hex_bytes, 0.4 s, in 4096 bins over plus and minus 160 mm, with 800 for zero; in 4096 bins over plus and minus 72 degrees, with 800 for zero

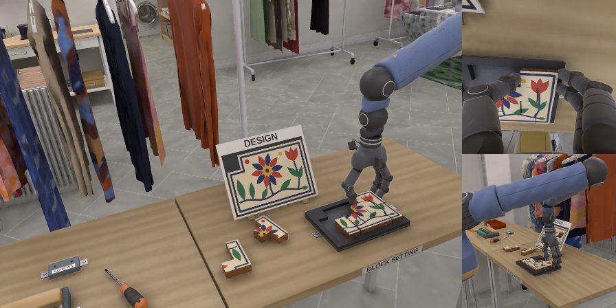R 363 722 1005, 0 100 0, 93 0 37, 66, tips 0 -45 176, 15 44 178, -15 44 178. Base. Camera 764, -4 48 88, 100 8 0

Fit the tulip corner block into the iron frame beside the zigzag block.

80180480180080080088380075281680089480D80089480D800800800
